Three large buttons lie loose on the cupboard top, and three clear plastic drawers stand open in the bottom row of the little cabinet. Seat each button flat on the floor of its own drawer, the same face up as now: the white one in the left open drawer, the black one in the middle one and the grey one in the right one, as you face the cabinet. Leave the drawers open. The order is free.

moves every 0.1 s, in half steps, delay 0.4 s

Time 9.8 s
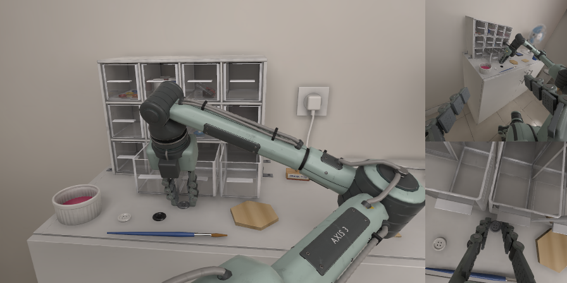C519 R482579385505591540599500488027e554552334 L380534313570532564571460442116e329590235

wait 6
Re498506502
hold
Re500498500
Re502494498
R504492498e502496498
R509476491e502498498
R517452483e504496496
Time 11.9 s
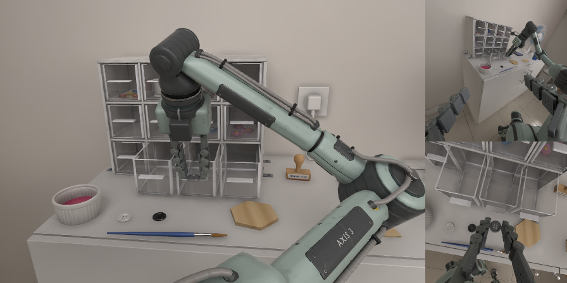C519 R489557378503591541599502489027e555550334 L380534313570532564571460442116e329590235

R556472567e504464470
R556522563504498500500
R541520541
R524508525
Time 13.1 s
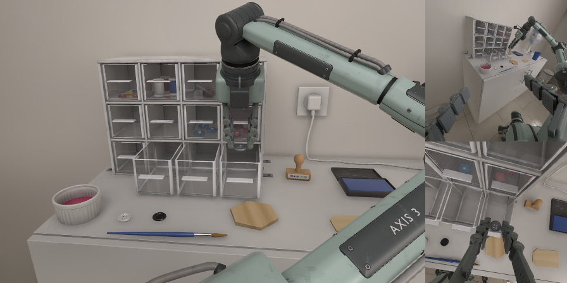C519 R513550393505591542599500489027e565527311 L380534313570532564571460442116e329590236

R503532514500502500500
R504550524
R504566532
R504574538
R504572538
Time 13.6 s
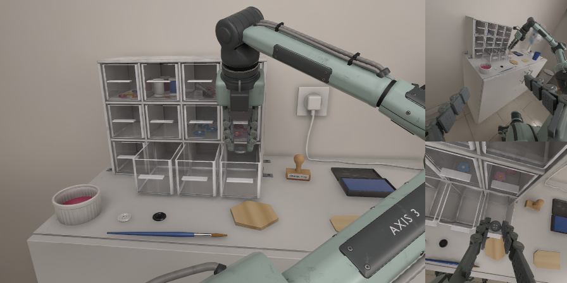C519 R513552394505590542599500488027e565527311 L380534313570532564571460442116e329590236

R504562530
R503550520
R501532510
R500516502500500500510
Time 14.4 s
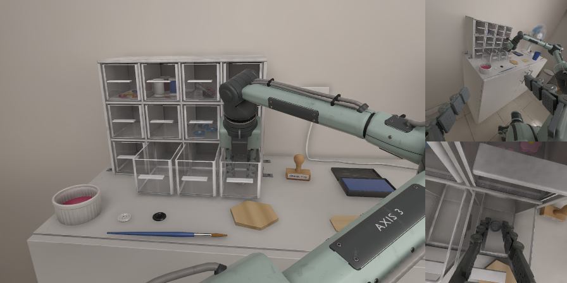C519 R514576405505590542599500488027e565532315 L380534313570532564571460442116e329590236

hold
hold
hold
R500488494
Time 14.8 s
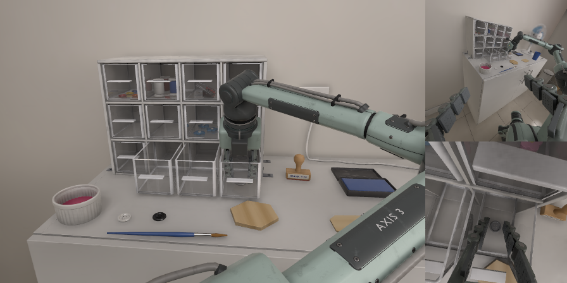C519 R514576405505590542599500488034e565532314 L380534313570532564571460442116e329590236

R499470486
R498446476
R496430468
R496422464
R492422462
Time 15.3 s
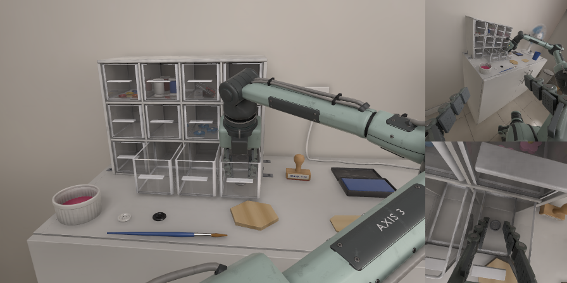C519 R514575404505591542599500488034e565531314 L380534313570532564571460442116e329590236

R479428457
R465444452498500500510
R443484454
R425522457e487494521
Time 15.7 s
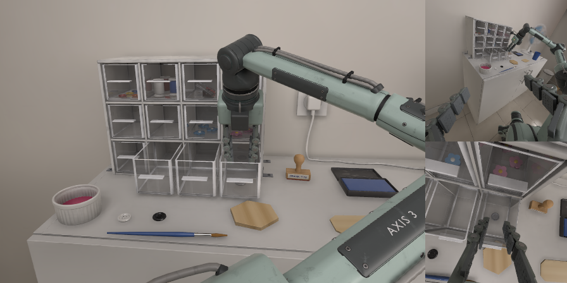C519 R513559397505590543599500488034e565529312 L380534313570532564571460442116e329590236

R417542459e484496527
R415546459496500502500e480494533
R415546461e474484534
R417546463e470468528
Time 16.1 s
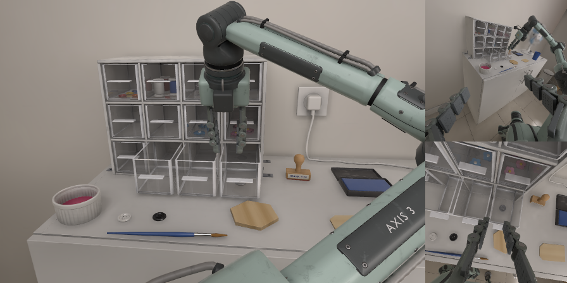C519 R504551387506590542599500488034e564527313 L380534313570532564571461442116e329590236

R424542465
R430538466496500502500
R446530475
R463520484
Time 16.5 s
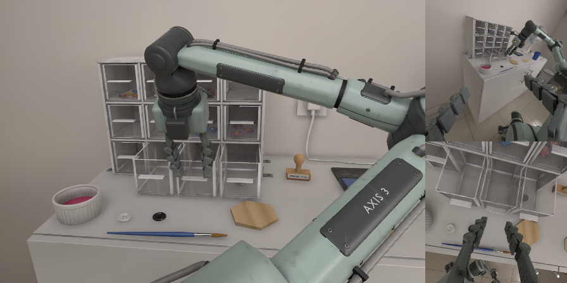C519 R485560378506591541599499487044e559524320 L380534313570532564571461442116e329590236

R477512489
R488508493
R494504498
hold
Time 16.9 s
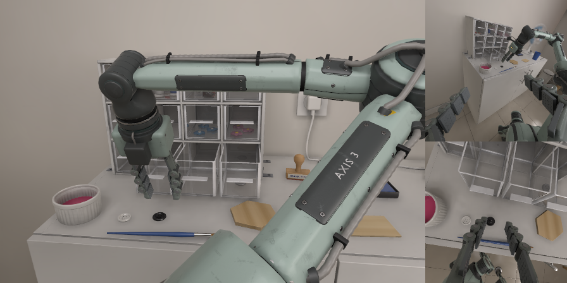C519 R472568371506592540599499487044e551513324 L380534313570532564571460442116e329590236

R500500500
hold
hold
R501516508500498500500
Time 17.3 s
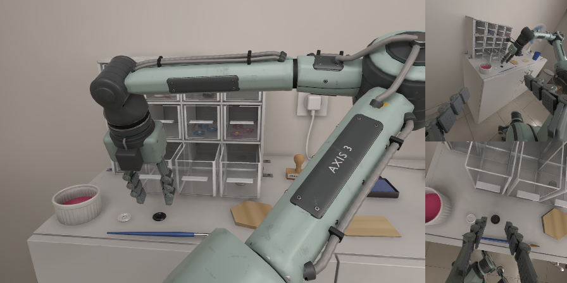C519 R470569370505592539599500487044e549511324 L380534313570532564571460442116e329590235

R503530516
R503542520
R501544518
R503534510
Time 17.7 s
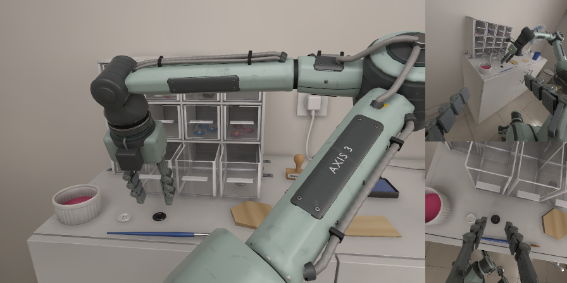C519 R470569370505592540599500487044e549512324 L380534313570532564571460442116e329590235

R500516504
R500506500
hold
hold
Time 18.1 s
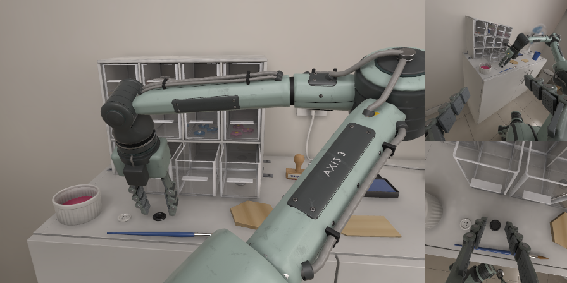C519 R470578374505592539599500488044e549515327 L380534313570532564571460442116e329590235

R500502500500500500490
R500502500500500500490
R500502500498500500490
hold
R500502500500500500490
R500502500500500500490
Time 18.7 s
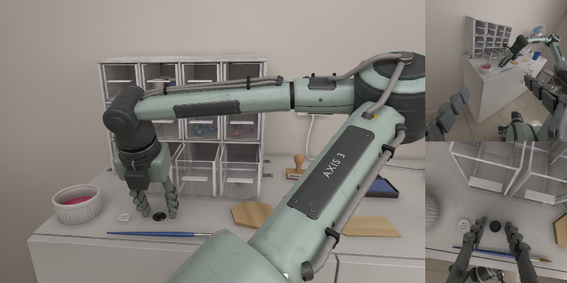C519 R470579374505592540599500488044e549516328 L380534313570532564571460442116e329590235

R500502500500500500490
R500502500500500500490
R500502500500500500490
R500502500500500500490
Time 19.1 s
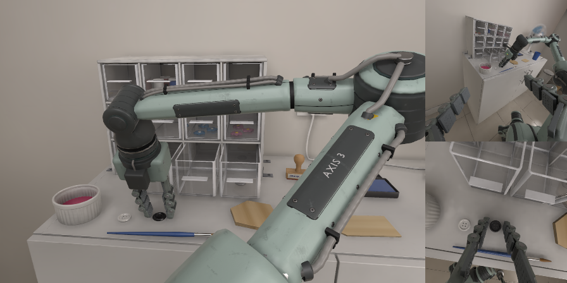C519 R470579374505592539599500488034e549516328 L380534313570532564571460442116e329590235

R500502500500500500490
R500502500500500500490
hold
hold
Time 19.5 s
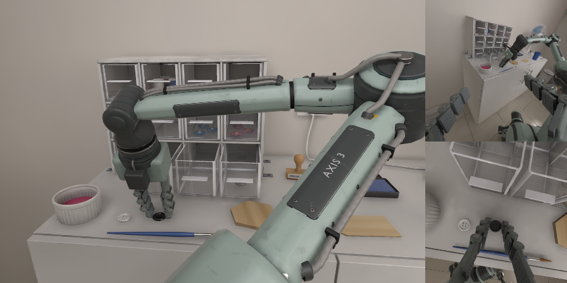C519 R470579374505592539599500488027e549516328 L380534313570532564571460442116e329590235

R502486500
R504468500
R504444502
R508426505502500500500
R517416517
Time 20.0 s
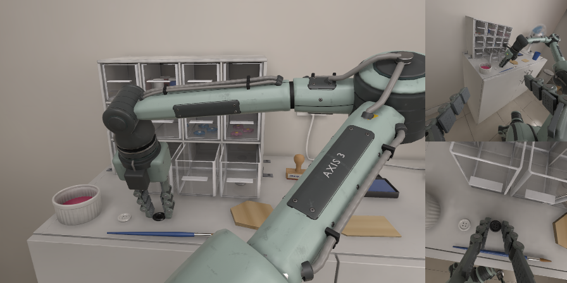C519 R470579374505592539599500488027e549516328 L380534313570532564571460442116e329590235

R528416530
R539428546502502498500
R548446557504502498500
R550470561
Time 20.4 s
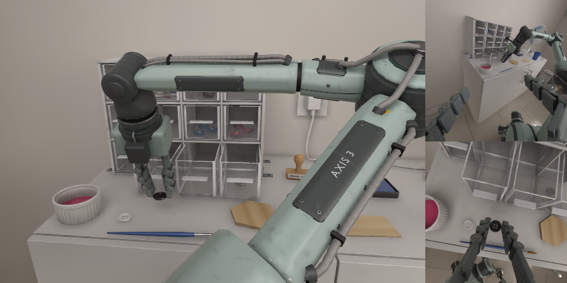C519 R472565375504592540599500488027e550514325 L380534313570532564571460442116e329590235

R546486559
R535494546504500500500
R524498531
R513500517502500498500
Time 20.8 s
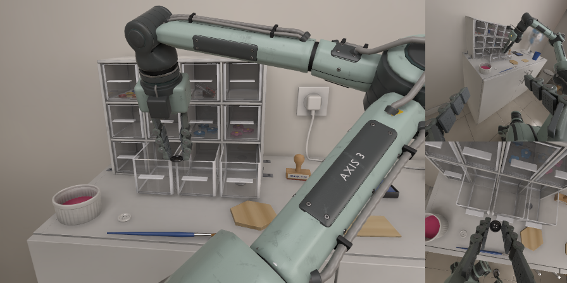C519 R481551386505591541599500488027e551513322 L380534313570532564571460442116e329590235

R507500512
hold
hold
hold
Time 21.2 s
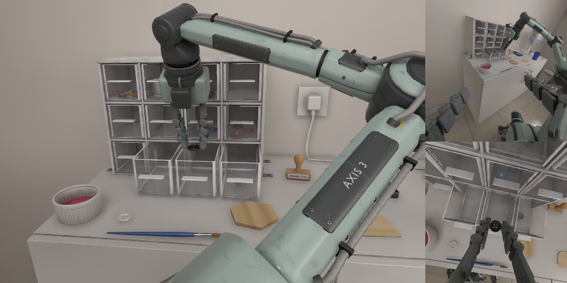C519 R488550395505591542599501488027e553517323 L380534313570532564571460442116e329590235

R503516508
R503534520
R504552530
R506564536
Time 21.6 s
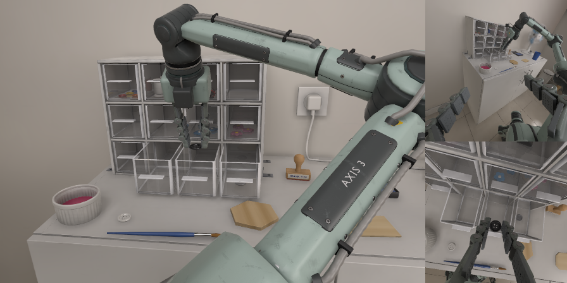C519 R488550396505591542599500488027e553516323 L380534313570532564571460442116e329590235

R506572538
R504574538
R504564530
R503550520
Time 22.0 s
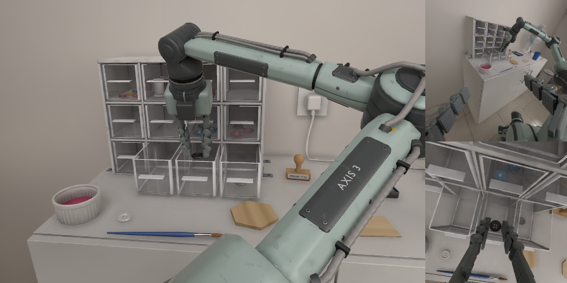C519 R489558401505591542599500488027e553519325 L380534313570532564571460442116e329590235

R501532510
R498516504502500500510
R500504500502500500507
hold
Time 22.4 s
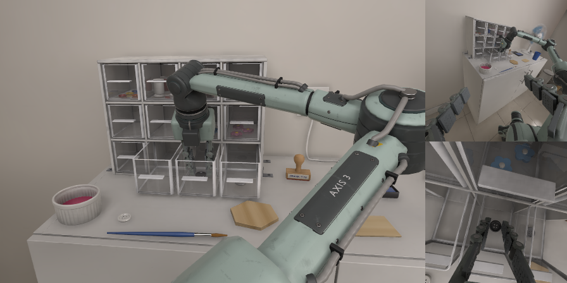C519 R490574408505591542599500488027e553526329 L380534313570532564571460442116e329590235

hold
hold
hold
hold
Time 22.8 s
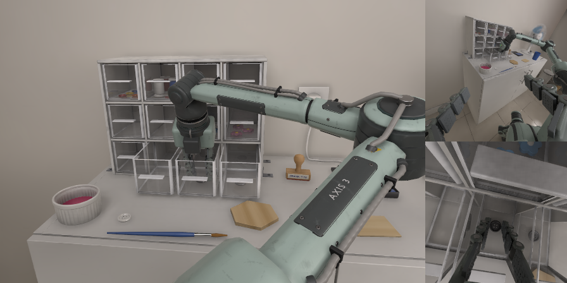C519 R490576409505590543599500488027e553529330 L380534313570532564571460442116e329590235

hold
R500490494
R497472486
R496448476
R496432468
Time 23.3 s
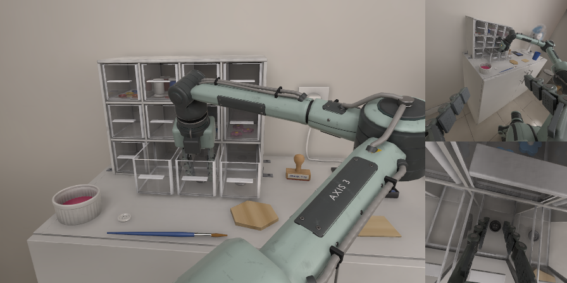C519 R490576409505590543599500488034e553529330 L380534313570532564571460442116e329590235

R496422464
R493420460498500500500
R485426455
R473440452498500500510
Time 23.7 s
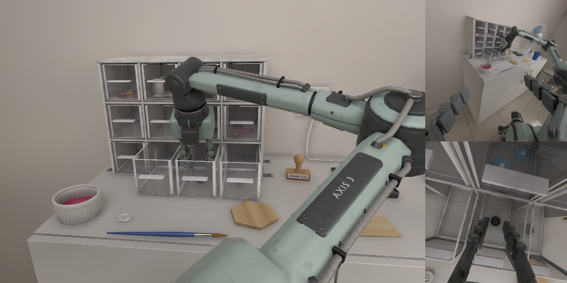C519 R490569405505590543599500488034e554527329 L380534313570532564571460442116e329590235

R453480449
R435520448
R427540451498500500500
R427544451
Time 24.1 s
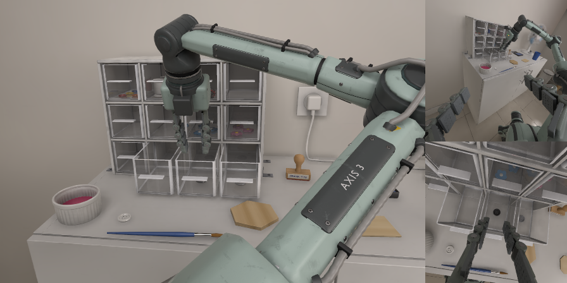C519 R487552395505590542599500488034e553518324 L380534313570532564571460442116e329590236

R427546451498500502500
R427546453
R433544456496498502500
R441538460
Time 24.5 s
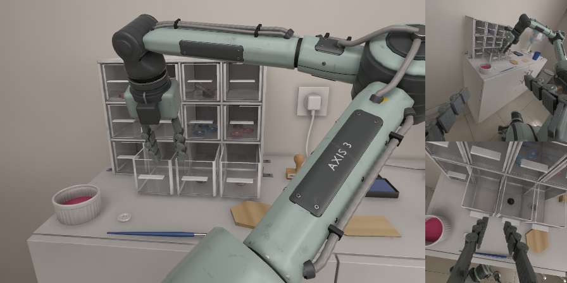C519 R473555384506591542599499488043e548510324 L380534313570532564571460442116e329590236

R454528471
R469520480498500502500
R481512489
R490506495
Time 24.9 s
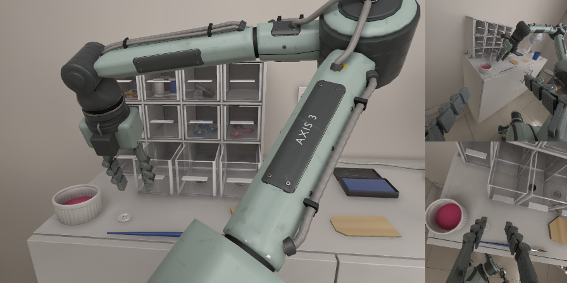C519 R458565374506591541599499488044e538501326 L380534313570532564571460442116e329590235

hold
R498502498
hold
hold
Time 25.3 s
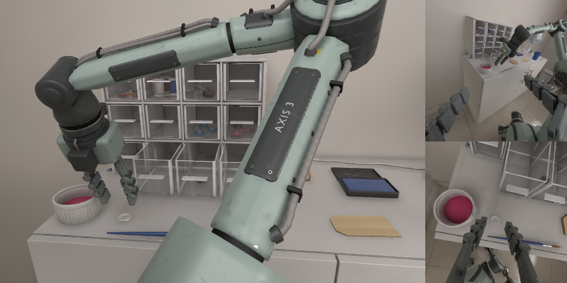C519 R452569370505592540599499488044e531497328 L380534313570532564571460442116e329590235

hold
R503514510
R505530518
R505542520
R503544518
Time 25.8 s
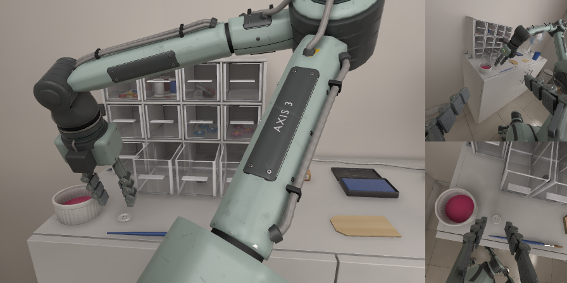C519 R452569369505592540599500488044e530496328 L380534313570532564571460442116e329590235

R503532512
R500518504
hold
hold
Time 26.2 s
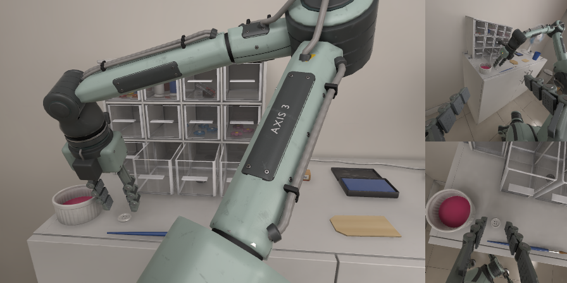C519 R452575372505592540599500488044e530498331 L380534313570532564571460442116e329590235

hold
R500502500500500500490
R500502500500500500490
R500502500500500500490
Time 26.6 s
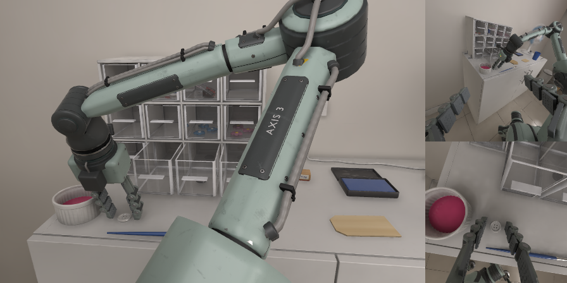C519 R452579374505592540599500488044e529500332 L380534313570532564571460442116e329590235

hold
hold
R500502500500500500476
hold
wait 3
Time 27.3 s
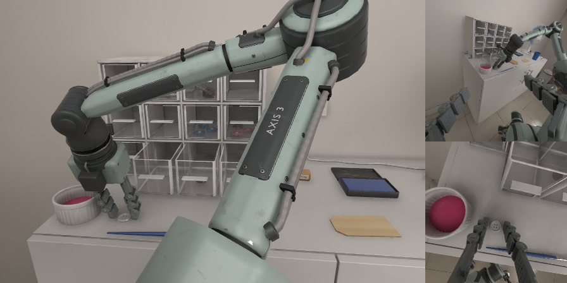C519 R452579374505591540599500488034e529500332 L380534313570532564571460442116e329590235

hold
hold
hold
hold
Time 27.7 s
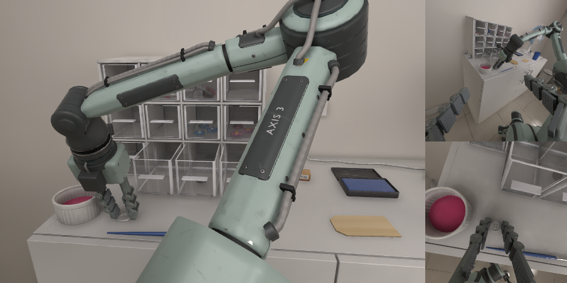C519 R452579374505591540599500488027e529500332 L380534313570532564571460442116e329590235

R500486500
R502468502
R504442504
R506424506
R511414519502500500500
R518416535
